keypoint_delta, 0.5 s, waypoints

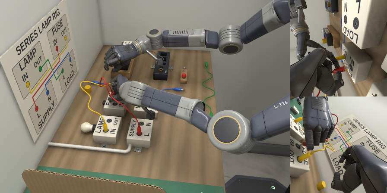R -152 581 874, -72 68 -16, -42 -60 -67, 15, tips 17 26 106, 17 68 108, 6 44 74, -10 40 67, -21 39 60. L -135 627 771, -76 60 26, -32 0 -95, 0, tips 17 -37 106, 20 -59 108, 6 -45 63, -10 -43 56, -22 -42 51. Base. Camera 698, -1 63 77, 100 1 0

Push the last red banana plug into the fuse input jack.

R500500500498497497502502503t500500500i500500501m500500500r500500500l500500500 L503503495491485504491485504t501494497i499506497m500500501r500500500l501500500 B500500500
